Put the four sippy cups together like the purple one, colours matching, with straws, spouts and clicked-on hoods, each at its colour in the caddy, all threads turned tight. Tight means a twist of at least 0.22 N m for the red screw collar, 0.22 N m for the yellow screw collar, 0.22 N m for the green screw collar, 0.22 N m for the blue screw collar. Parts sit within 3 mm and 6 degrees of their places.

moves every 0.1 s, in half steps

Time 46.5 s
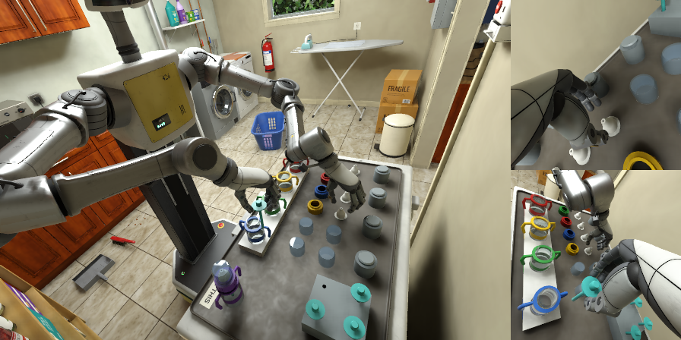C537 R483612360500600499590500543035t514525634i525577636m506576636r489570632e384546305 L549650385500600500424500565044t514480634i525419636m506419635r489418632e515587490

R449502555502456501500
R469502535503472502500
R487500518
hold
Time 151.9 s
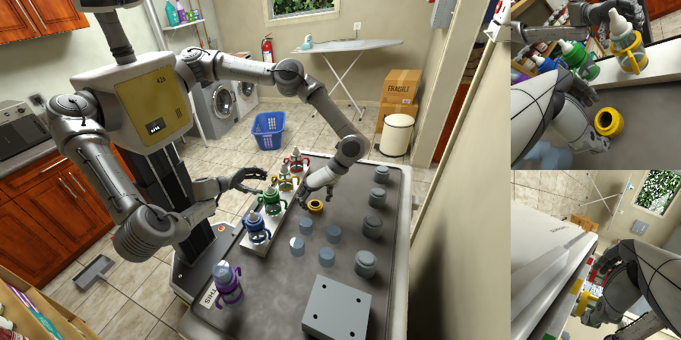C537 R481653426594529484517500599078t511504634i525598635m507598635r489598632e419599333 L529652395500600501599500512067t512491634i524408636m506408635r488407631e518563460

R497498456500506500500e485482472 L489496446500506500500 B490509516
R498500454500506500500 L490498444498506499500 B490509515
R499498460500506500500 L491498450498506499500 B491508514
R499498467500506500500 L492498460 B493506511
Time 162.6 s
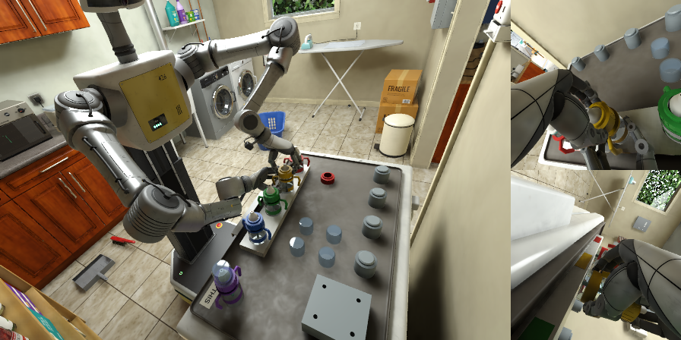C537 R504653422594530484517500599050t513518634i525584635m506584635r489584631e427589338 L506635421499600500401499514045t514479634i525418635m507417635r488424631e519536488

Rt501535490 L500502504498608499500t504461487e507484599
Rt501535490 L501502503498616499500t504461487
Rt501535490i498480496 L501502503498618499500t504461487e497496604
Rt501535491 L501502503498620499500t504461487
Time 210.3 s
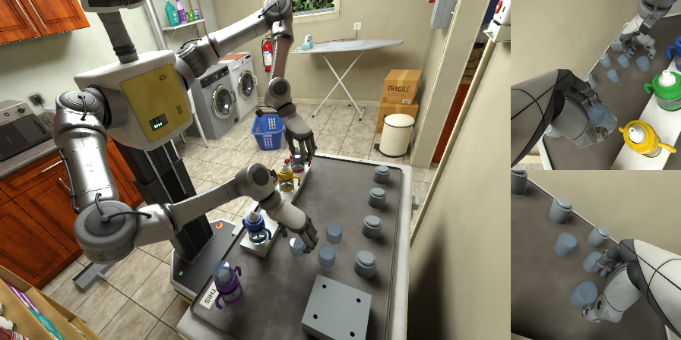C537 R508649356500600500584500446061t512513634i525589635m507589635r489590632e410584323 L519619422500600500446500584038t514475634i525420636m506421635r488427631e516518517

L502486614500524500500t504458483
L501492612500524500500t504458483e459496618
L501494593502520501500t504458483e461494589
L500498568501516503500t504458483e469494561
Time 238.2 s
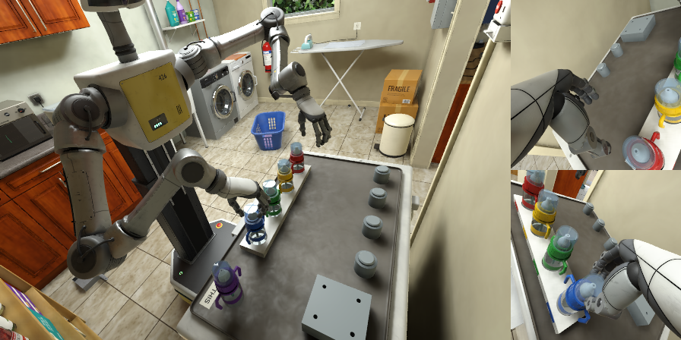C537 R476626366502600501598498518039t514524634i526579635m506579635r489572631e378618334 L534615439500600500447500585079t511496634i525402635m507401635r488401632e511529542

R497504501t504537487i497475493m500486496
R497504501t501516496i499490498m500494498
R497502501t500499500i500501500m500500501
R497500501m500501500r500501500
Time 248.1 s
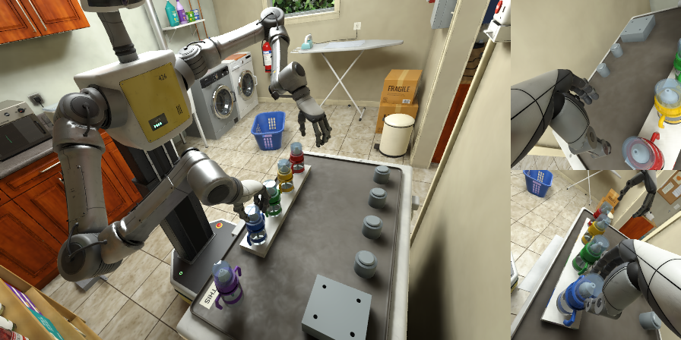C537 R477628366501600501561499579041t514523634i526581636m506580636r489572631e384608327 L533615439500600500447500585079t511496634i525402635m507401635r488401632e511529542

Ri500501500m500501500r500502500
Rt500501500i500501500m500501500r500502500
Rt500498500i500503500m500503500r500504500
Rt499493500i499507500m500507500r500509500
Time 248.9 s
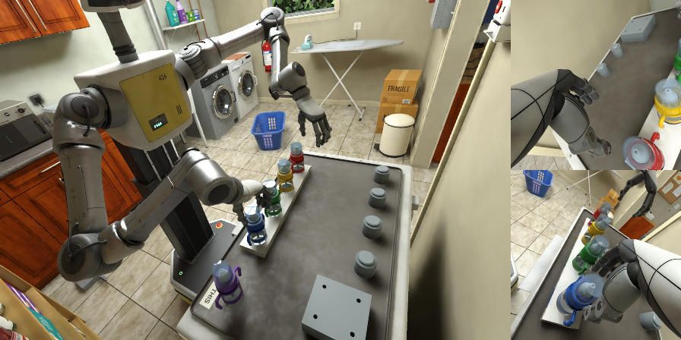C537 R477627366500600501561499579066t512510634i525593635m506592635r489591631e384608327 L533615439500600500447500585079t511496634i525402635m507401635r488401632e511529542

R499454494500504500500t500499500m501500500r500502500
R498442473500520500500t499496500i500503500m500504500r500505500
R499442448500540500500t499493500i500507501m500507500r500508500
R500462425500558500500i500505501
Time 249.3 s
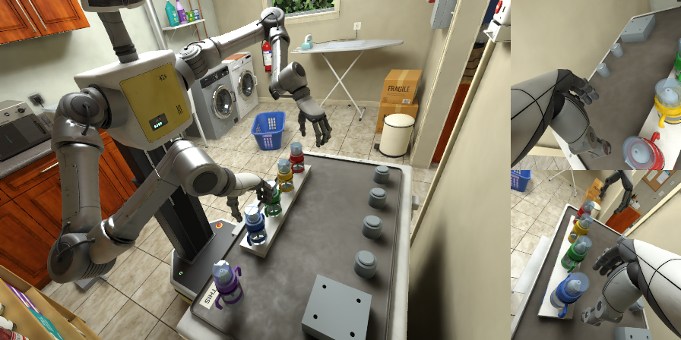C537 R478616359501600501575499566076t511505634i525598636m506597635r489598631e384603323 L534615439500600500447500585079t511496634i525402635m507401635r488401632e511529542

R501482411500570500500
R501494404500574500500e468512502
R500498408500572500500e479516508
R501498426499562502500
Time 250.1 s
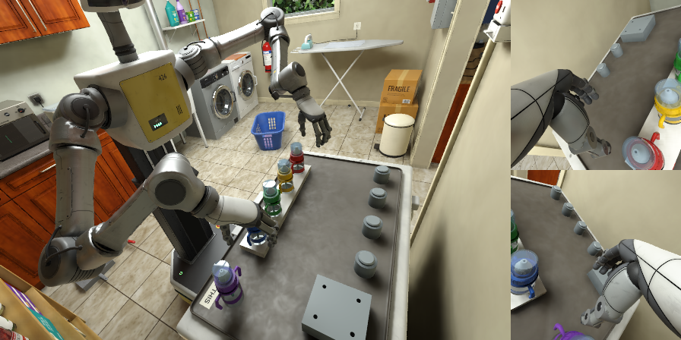C537 R478615335500600501600500504079t511503634i525599636m506599635r489599631e376605323 L533615439500600500447500585079t511496634i525402635m507401635r488401632e511529542

R496498502498500499500
hold
hold
hold
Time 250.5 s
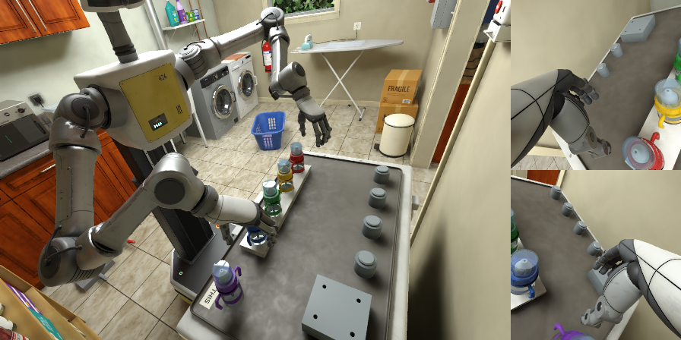C537 R478615335500600500600500504079t511503634i525599636m506599635r489599631e376605324 L533615439500600500447500585079t511496634i525402635m507401635r488401632e511529542

hold
hold
hold
hold
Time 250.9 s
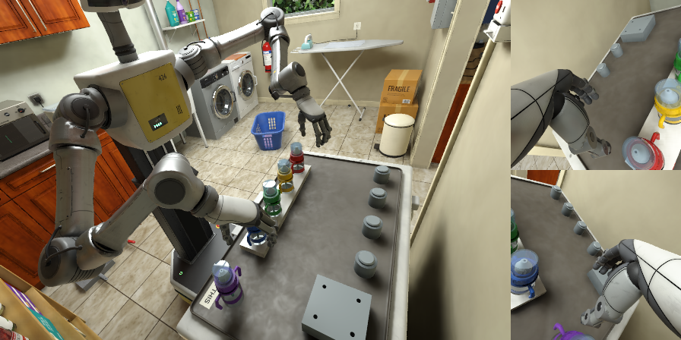C537 R478615335500600500600500504079t511503634i525599636m506599635r489599631e376605324 L533615439500600500447500585079t511496634i525402635m507401635r488401632e511529542

hold
hold
hold
hold
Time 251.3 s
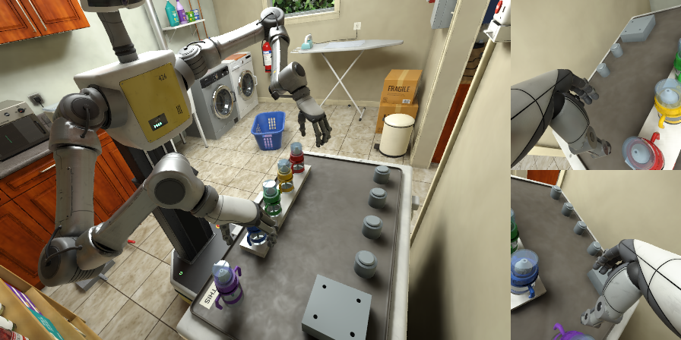C537 R478615335500600500600500504079t511503634i525599636m506599635r489599631e376605324 L533615439500600500447500585079t511496634i525402635m507401635r488401632e511529542

done
